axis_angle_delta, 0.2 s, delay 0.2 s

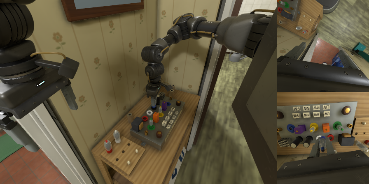R 413 -382 172, 0 1 -100, 12 99 1, 20. L 559 62 453, 0 0 -100, 0 100 0, 110. Base. Camera 308 203 671, 26 -78 -58, -96 -28 -6

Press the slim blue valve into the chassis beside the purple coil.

right position: -4.3 -9.2 -0.5; rotation: -0.01 0.02 -1.00 5.3; gripper: 0.0
left position: 0.0 0.0 0.0
base: 0.0 0.0 0.0
